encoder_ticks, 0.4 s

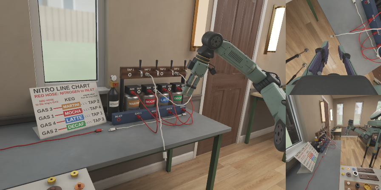R joints 50 104 -52 111 108 -102 8, 648 91 1080, 27 20 -94, 86 -49 14, 29. Torso joints 599. Base. Camera 17 704 1271, 83 -49 -25, -50 -87 5
2618,3231,1461,3316,3279,885,2144,29,599,0,0,2048

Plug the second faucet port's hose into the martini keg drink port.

2623,3247,1417,3327,3293,910,2055,29,599,0,0,2048
